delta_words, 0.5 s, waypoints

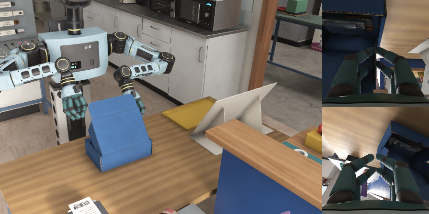R -327 681 1226, 30 85 -43, 62 17 77, 3, tips 19 -10 131, 19 9 131, -19 10 131, -19 -9 131. L -84 746 1339, 35 78 -53, 81 3 58, 0, tips 18 7 131, 19 -6 131, -19 -6 131, -19 7 130. Base. Camera 890, 2 45 89, 100 -3 0

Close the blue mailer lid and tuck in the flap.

R right 18 up 60 near 20 tipaway 8 ccw 36 tipleft 22 close 3t500506499i500491498m500492498r500509498 L right 1 tipaway 0t500487494i500519489m500519490r500485492 B500500500
